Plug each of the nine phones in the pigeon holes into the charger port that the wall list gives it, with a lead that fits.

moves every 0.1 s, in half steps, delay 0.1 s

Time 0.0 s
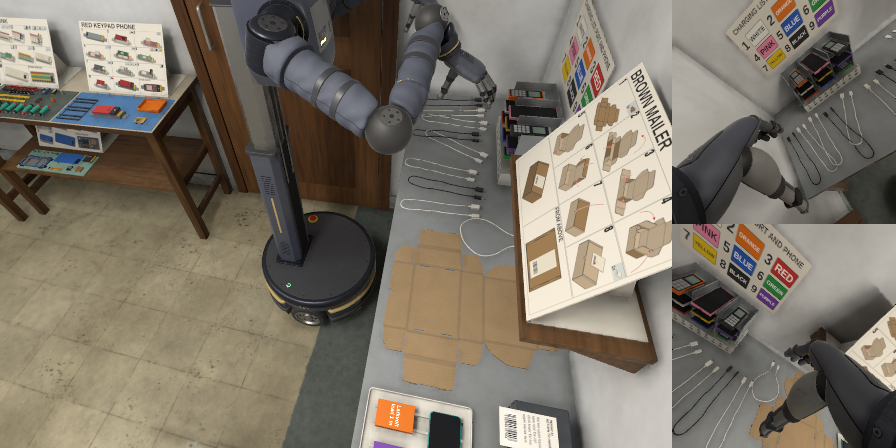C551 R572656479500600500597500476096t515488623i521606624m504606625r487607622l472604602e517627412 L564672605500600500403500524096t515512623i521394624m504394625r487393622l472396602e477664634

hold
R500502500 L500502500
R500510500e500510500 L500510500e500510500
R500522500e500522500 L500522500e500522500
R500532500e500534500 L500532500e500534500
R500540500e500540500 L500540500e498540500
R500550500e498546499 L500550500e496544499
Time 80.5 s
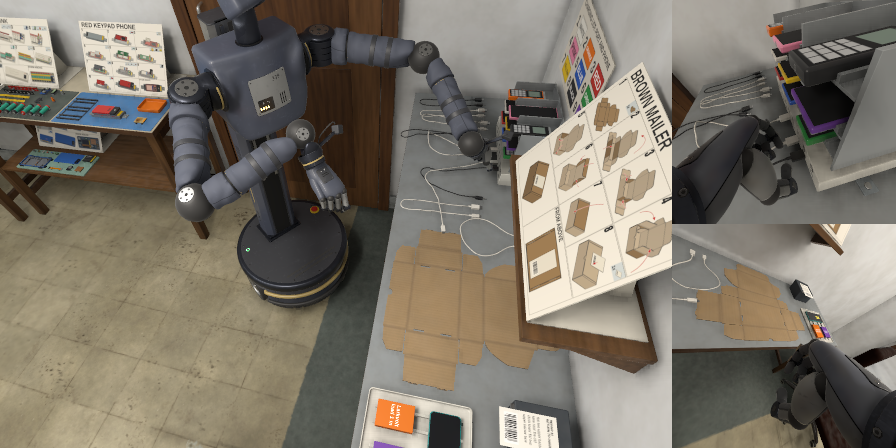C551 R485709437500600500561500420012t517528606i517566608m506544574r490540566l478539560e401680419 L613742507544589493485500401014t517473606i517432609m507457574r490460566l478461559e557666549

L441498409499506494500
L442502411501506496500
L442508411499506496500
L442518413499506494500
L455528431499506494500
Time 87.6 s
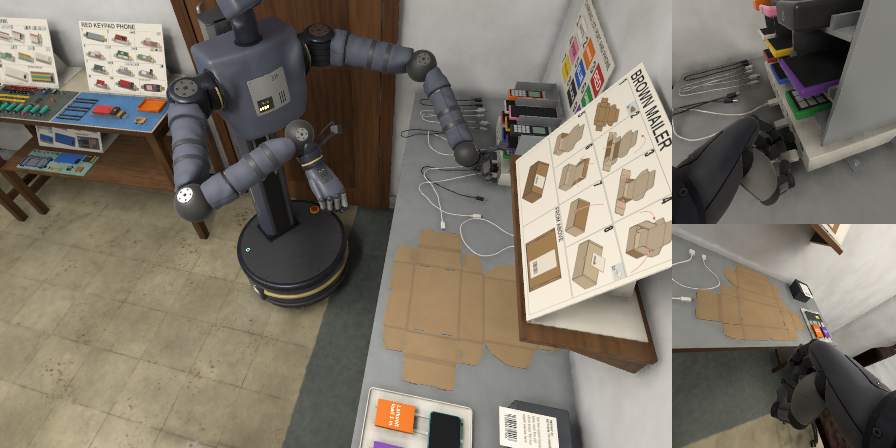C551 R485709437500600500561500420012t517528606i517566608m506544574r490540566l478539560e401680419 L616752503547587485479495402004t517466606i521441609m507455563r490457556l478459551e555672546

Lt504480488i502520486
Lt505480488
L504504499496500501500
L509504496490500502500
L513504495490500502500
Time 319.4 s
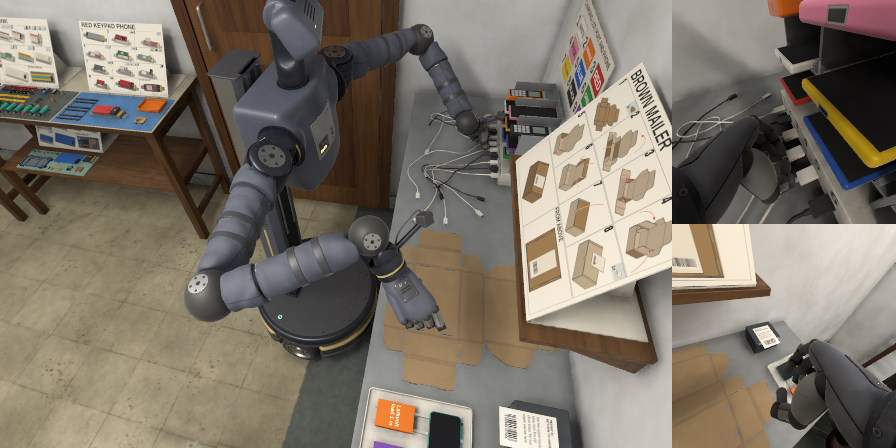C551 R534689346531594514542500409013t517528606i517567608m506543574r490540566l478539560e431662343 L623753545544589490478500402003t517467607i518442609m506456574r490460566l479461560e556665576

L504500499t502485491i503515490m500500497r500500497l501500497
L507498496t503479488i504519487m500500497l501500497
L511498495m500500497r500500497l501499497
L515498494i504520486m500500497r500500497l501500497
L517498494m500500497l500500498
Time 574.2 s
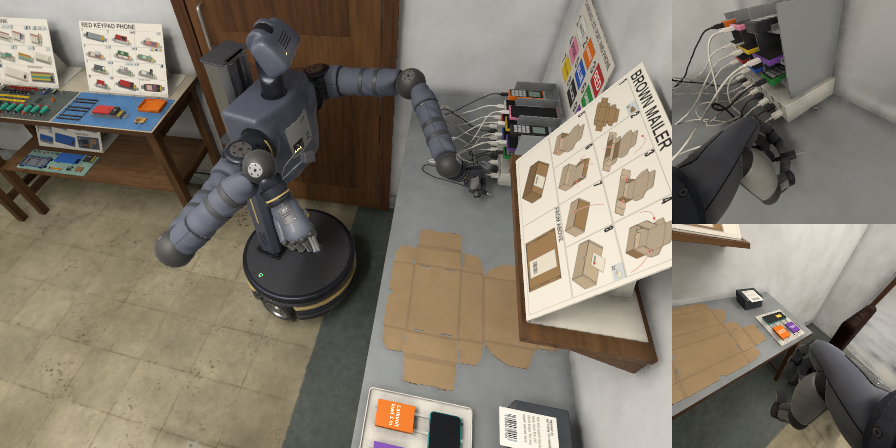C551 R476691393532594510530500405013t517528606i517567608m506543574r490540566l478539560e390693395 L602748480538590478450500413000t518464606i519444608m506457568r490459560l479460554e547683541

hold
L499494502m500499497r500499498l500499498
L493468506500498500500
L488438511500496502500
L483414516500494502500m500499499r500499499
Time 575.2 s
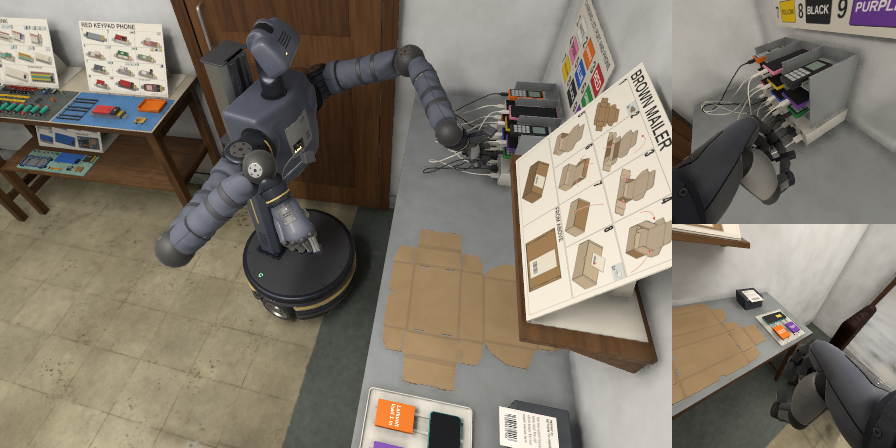C551 R476691393532594511530500405013t517528606i517567608m506543574r490540566l478539560e390693395 L598720489539590482457500410000t518465606i518444608m506455562r490458556l478458551e546667550

L519454590501474504500t502483489i504517488
L527472588501470504500t502481488i504518487e497480538
L544492572503470503500e496488511
L557506550503474503500t502483489i504517488r499499500e501508487
L558514521500484502500t501487492i503513491r499499499e506522472
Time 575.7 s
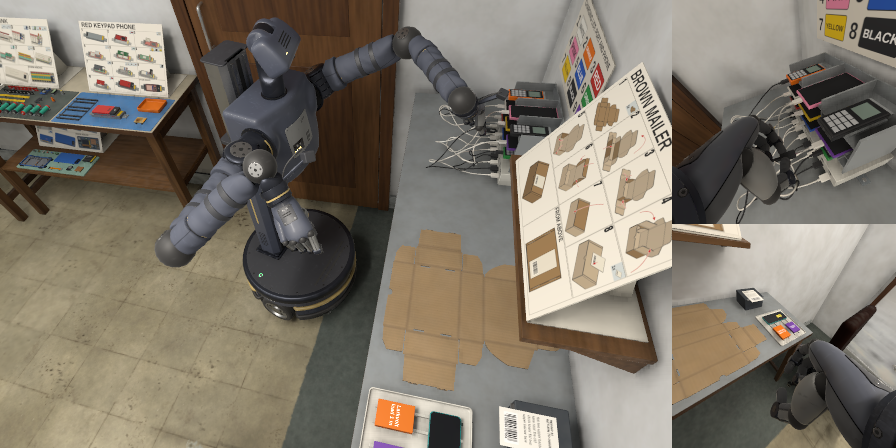C551 R476691393532594510530500405013t517528606i517567608m506543574r490540566l478539560e390693395 L604709511539592491480499402000t519464606i519444608m506455562r490458556l478458551e545660561

L552514502500492500500t501490495i502510494m500500499l500500499
L530508497t501488494i503511493
Lt500489494
Lt500492495i500509494
Lm500500501
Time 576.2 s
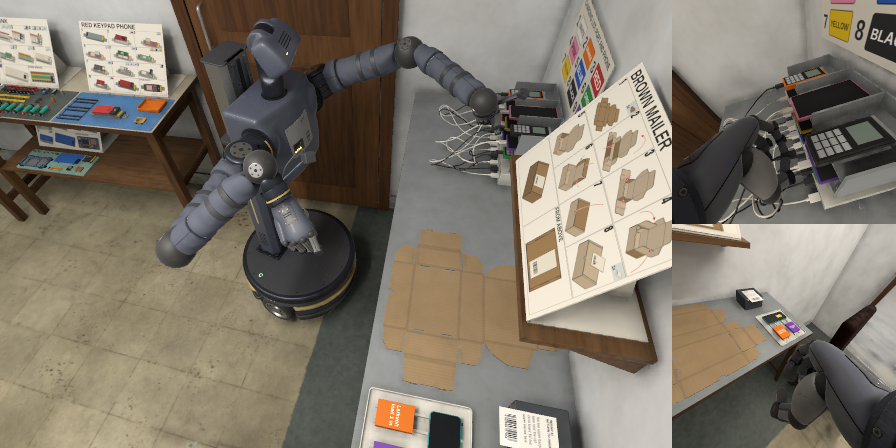C551 R476691393532594510530500405013t517528606i517567608m506543574r490540566l478539560e390693395 L614712514538592495488500401000t519464606i523444608m506455562r489457555l478458550e546665555

Ll501500501
Lt502491496i501509495
hold
hold
L500500500
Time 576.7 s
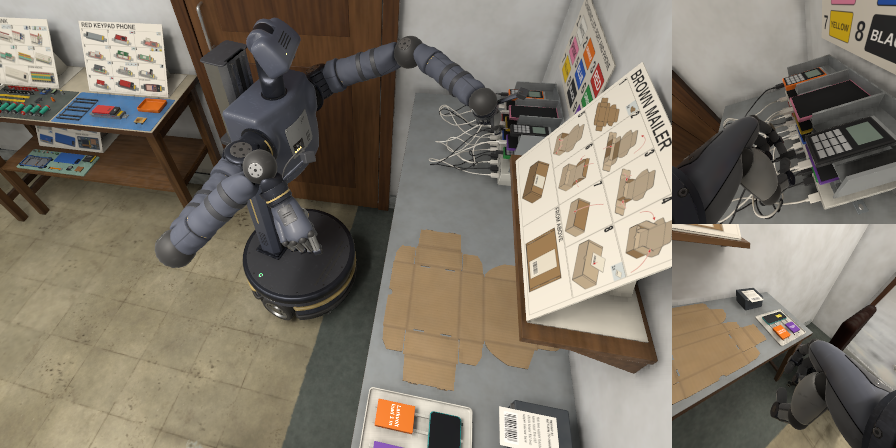C551 R476691393532594510530500405013t517528606i517567608m506543574r490540566l478539560e390693395 L614712514539592495488500401000t519465606i520444608m506455562r489457555l478458551e546665556

hold
hold
hold
hold
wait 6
L504500499501504506500
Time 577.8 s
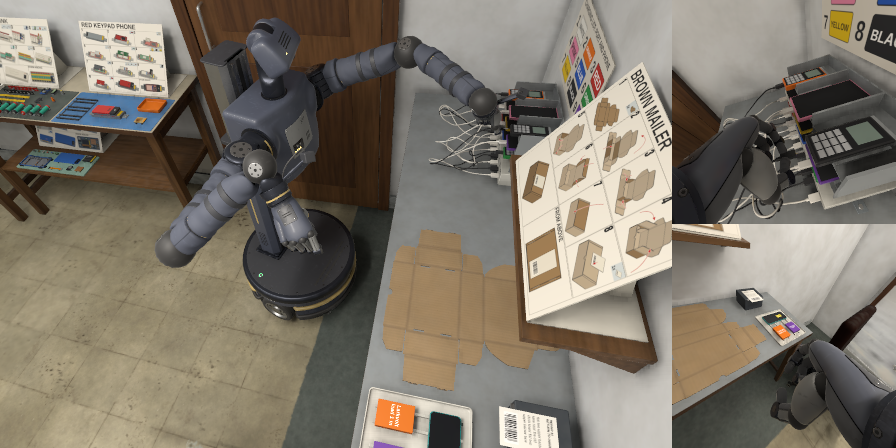C551 R476691393532594510530500405013t517528606i517567608m506543574r490540566l478539560e390693395 L614712514539592495488500401000t519464606i520444608m506455562r489457555l478458551e546665556

L508502498502506510500
L508502498502506508500
L505502497
L504500499
L506500499
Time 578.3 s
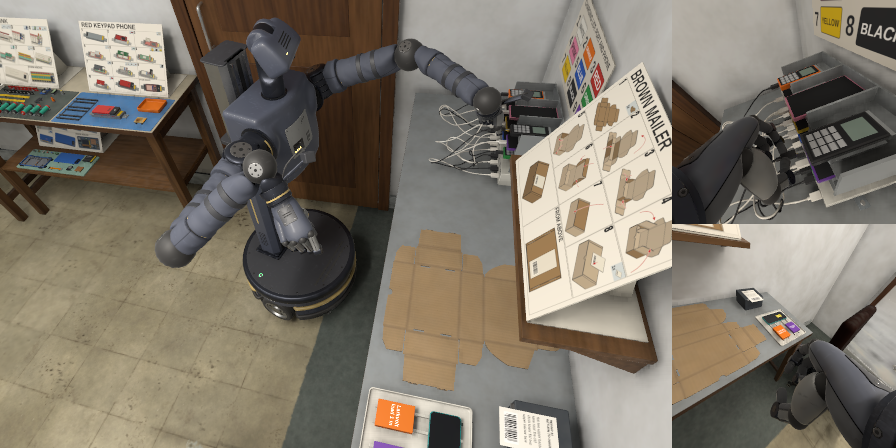C551 R476691393532594510530500405013t517528606i517567608m506543574r490540566l478539560e390693395 L616712513534594495484500401000t519464606i520444608m506455562r489457555l478458551e546666554

L506500499
L506500499
L508500498
L508500498t502490495i501509494
Lt502488494i501511493
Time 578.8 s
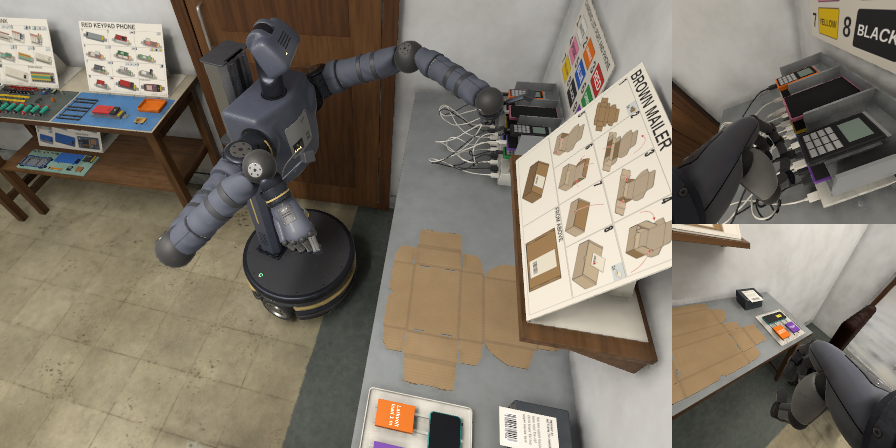C551 R476691393532594510530500405013t517528606i517567608m506543574r490540566l478539560e390693395 L617712513534594495484500401000t519464606i520444608m506455562r489457555l478458551e546667552

Lt503487492i501513491
Lt503485491i501515490
Lt503483490i502516489
Lt503481488i503518487
Li504517488
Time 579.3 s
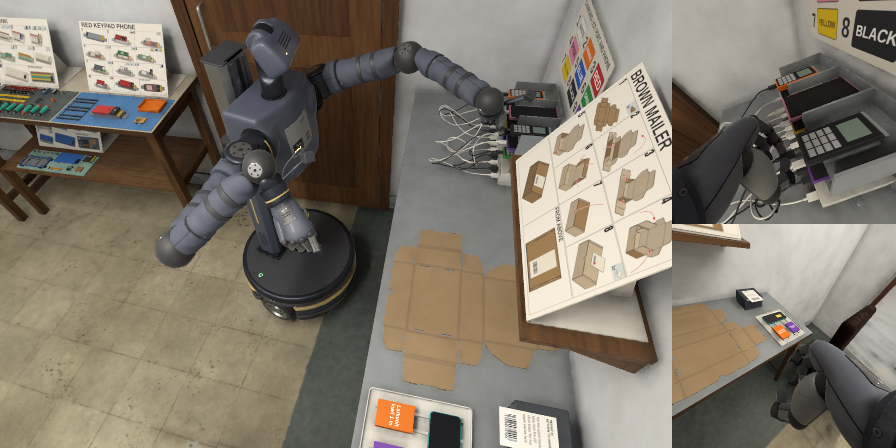C551 R476691393532594510530500405013t517528606i517567608m506543574r490540566l478539560e390693395 L617712512534594495484500401000t519464606i519444608m506455562r489457555l478458551e546667552

hold
hold
hold
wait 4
L506500501t504480487i505519486
L510500500t504479486i505520485
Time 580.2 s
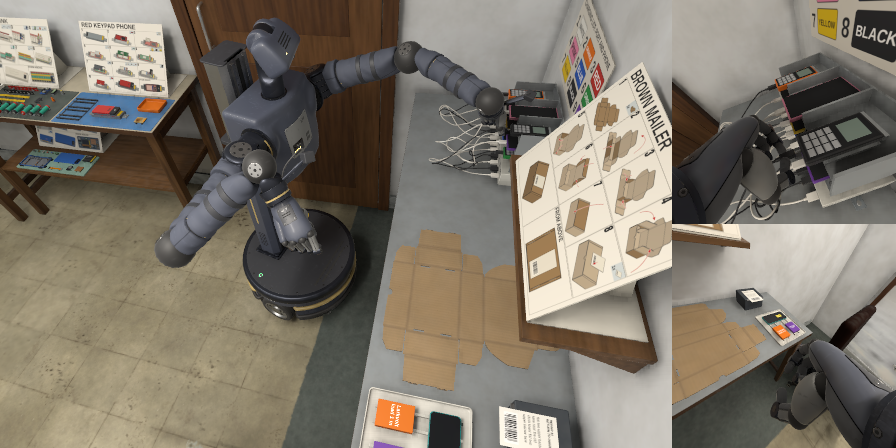C551 R476691393532594510530500405013t517528606i517567608m506543574r490540566l478539560e390693395 L617712512534594495484500401000t519464606i519444608m506455562r489457555l478458551e546667552

L512500499t504478486
L512502499
L515502501
L516502498
L518502498
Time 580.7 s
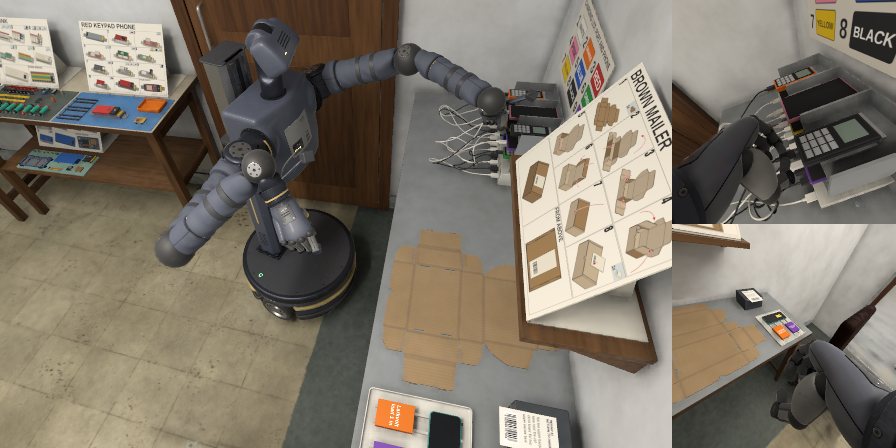C551 R476691393532594510530500405013t517528606i517567608m506543574r490540566l478539560e390693395 L618712512534594495484500401000t519464606i518444608m506455562r489457555l478458551e546668550

L518504498
hold
hold
hold
hold
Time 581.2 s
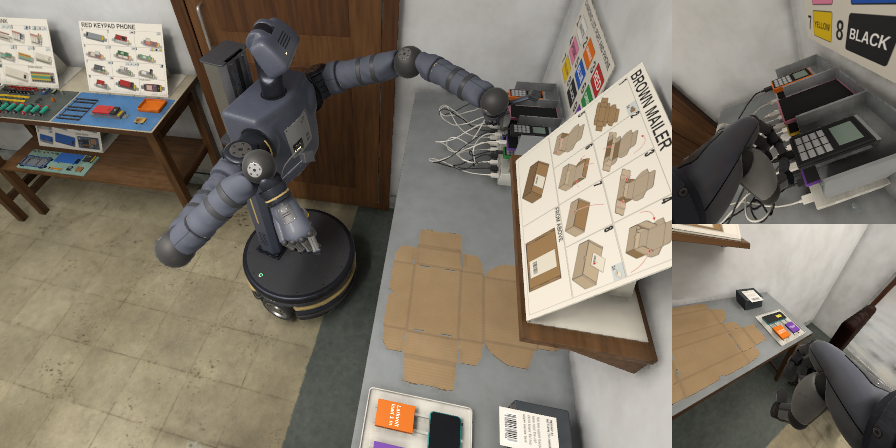C551 R476691393532594510530500405013t517528606i517567608m506543574r490540566l478539560e390693395 L620712512534594495484500401000t517464606i518444609m506455562r489457555l478458551e546669548

hold
L506502499
L508502498
hold
L510502498
hold
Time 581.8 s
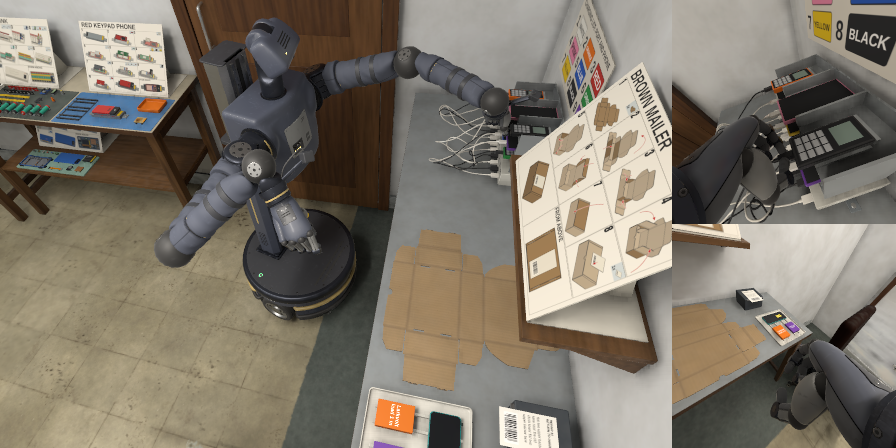C551 R476691393532594510530500405013t517528606i517567608m506543574r490540566l478539560e390693395 L620712512534594495484500401000t517464606i518444609m506455562r489457555l478458551e546669548

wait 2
Lt503488494i503512493
Lt501500500i500501500
Lt500502500i500499500
Lt500503501i500497500
Lt500504500i500496499
Lt500507500i499491499m500501503r500501502l500501501
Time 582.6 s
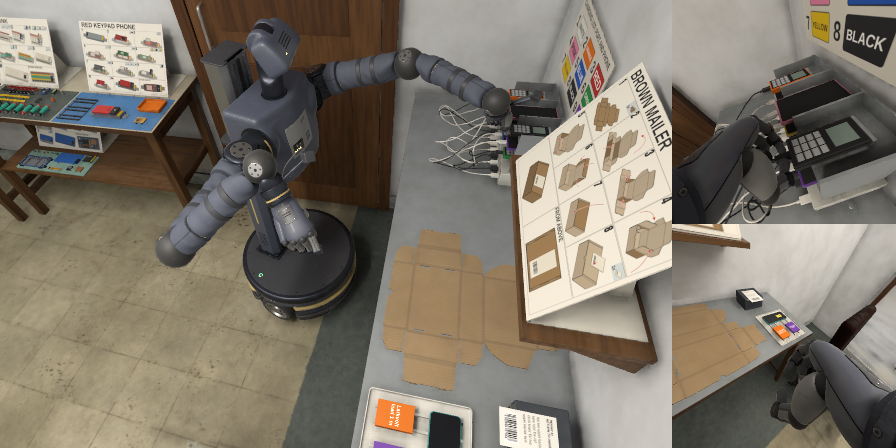C551 R476691393532594510530500405013t517528606i517567608m506543574r490540566l478539560e390693395 L622713511534594495484500401003t517466606i518442609m506455562r489457555l478458551e546670547

L498500500t499514501i498484499m500501506r501504503l501503503
Lt499511500r500501505l500501504
Lt499508500i499493499m500500506r500501504l500501503
Lm500500506r500500507l500499504
Lt500501500r500501505l501501504
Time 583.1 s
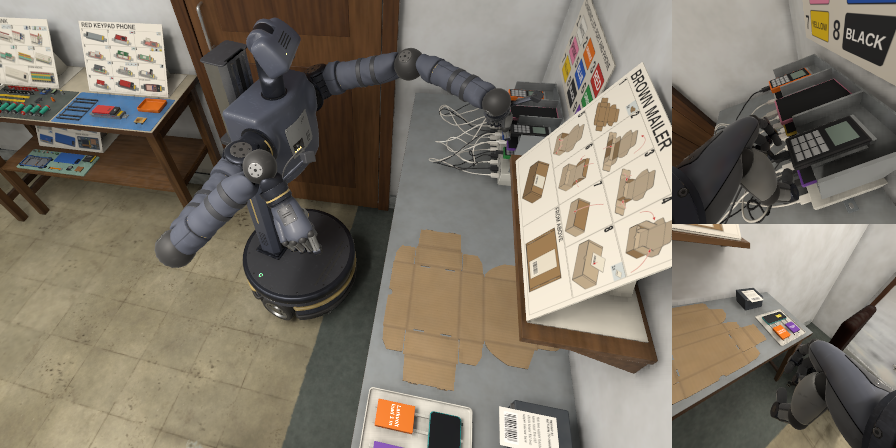C551 R476691393532594510530500405013t517528606i517567608m506543574r490540566l478539560e390693395 L622713511534594495484500401024t516480606i516426608m506456569r490459560l478460555e546670547

Lr500500504l501501504
L499500502m500500501
L497500503
L493498504
L488498503
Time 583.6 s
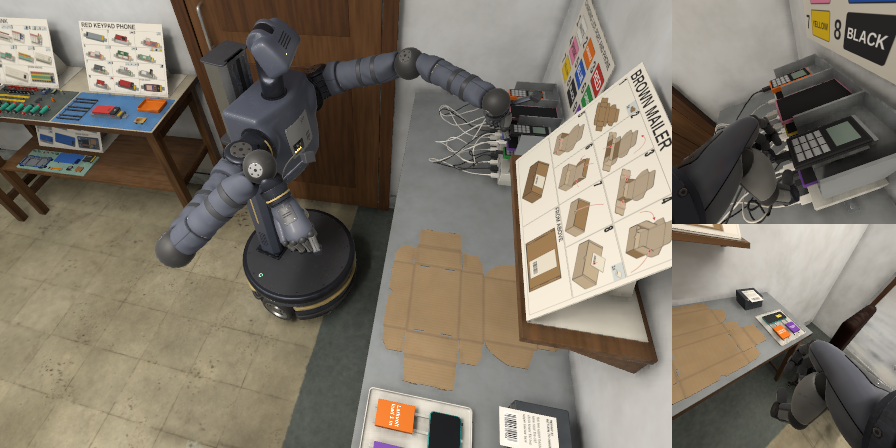C551 R476691393532594510530500405013t517528606i517567608m506543574r490540566l478539560e390693395 L621713512534594495484500401025t516481607i516426607m506456574r490460566l479461559e546669547

L486484503
L484458504
L467440508
L442434514
L420442519
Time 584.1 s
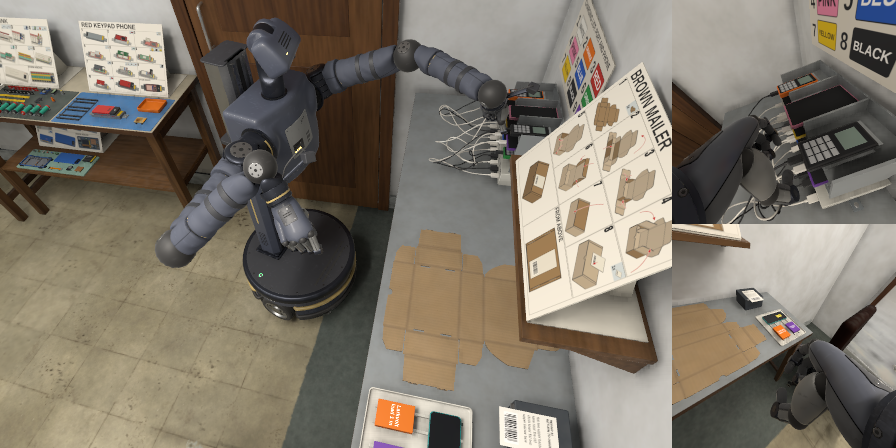C551 R476691393532594510530500405013t517528606i517567608m506543574r490540566l478539560e390693395 L616705513534594495484500401025t516481606i516426607m506456574r490459566l479461559e545664552

L407458522e480442562
L410474521e476444553
L426484517e476456539
L451490512e483472523
L479496505e492486508
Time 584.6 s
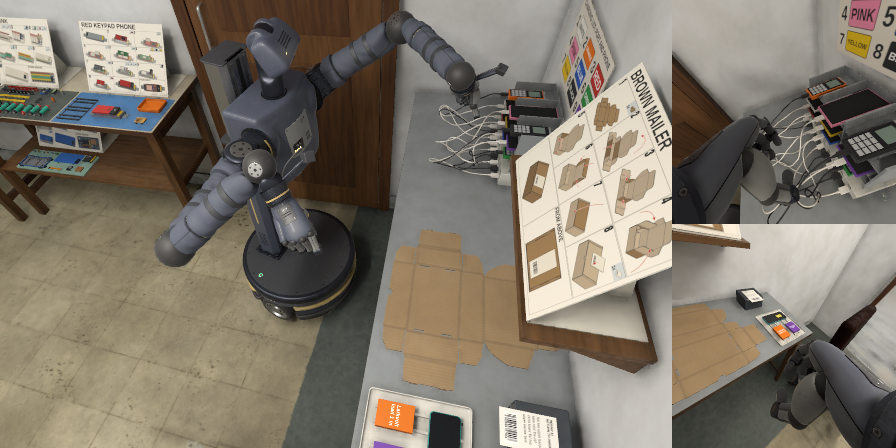C551 R476691393532594510530500405013t517528606i517567608m506543574r490540566l478539560e390693395 L594695518535594494484500401025t516481606i516426607m506456574r490459566l479461559e539649567

hold
hold
hold
hold
hold
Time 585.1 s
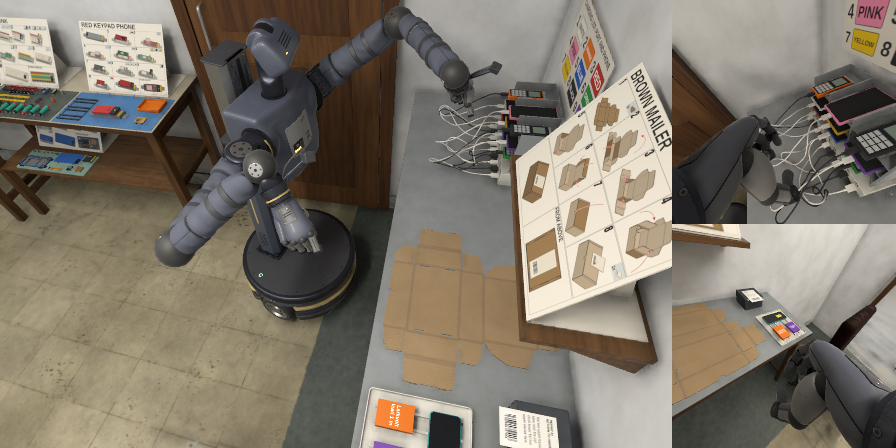C551 R476691393532594510530500405013t517528606i517567608m506543574r490540566l478539560e389693395 L592694519534594495484500401025t516481606i516426607m506456574r490459566l479461559e538647568

hold
hold
hold
hold
hold
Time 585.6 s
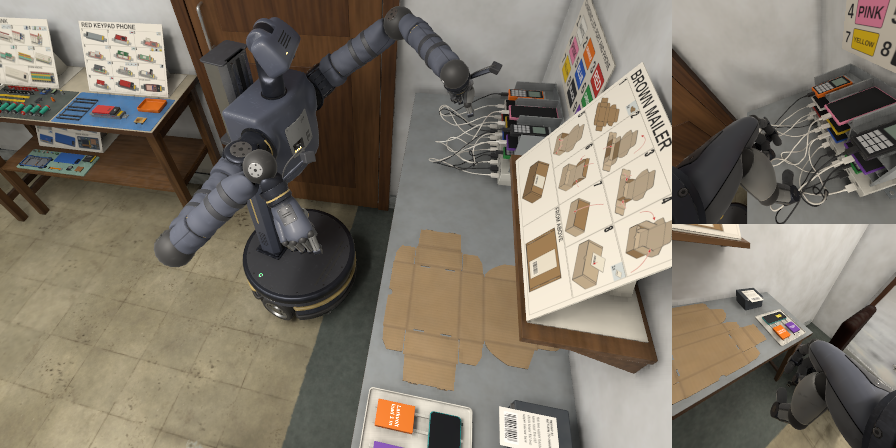C551 R476691393532594510530500405013t517528606i517567608m506543574r490540566l478539560e390693395 L592694519534594495484500401025t516481606i516426607m506456574r490459566l479461559e538647568

hold
hold
hold
hold
hold
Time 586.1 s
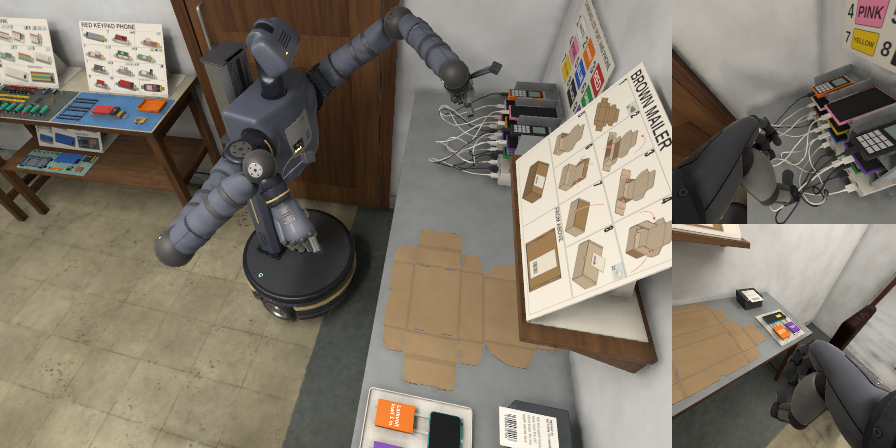C551 R476691393532594510530500405013t517528606i517567608m506543574r490540566l478539560e390693395 L592694519534594495484500401025t516481606i516426607m506456574r490459566l479461559e538647568

done
